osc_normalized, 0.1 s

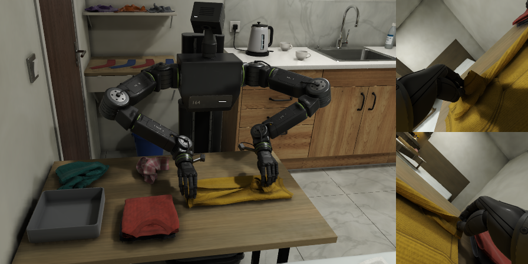R 578 -144 797, 56 2 -83, 83 3 56, 0, tips 12 38 101, 15 50 105, 3 48 104, -10 43 103, -23 45 92. L 544 119 802, 47 -5 -88, -88 9 -47, 0, tips 10 -44 100, 19 -46 105, 2 -48 106, -11 -40 102, -24 -43 92. Base. Camera 1551 -306 1489, -89 16 -42, 16 99 2

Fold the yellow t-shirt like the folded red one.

[0.000, 0.000, 0.000, 0.000, 0.000, 0.000, 1.00, 0.000, 0.000, 0.000, 0.000, 0.000, 0.000, 0.000, 0.000, 0.000, 0.000, 0.000, 0.000, 0.000, 0.000, 0.000, 0.006, -0.001, 0.008, 0.000, 0.000, 0.000, 1.00, 0.000, 0.000, 0.000, 0.000, 0.000, 0.000, 0.000, 0.000, 0.000, 0.000, 0.000, 0.000, 0.000, 0.000, 0.000, 0.000, 0.000, 0.000]
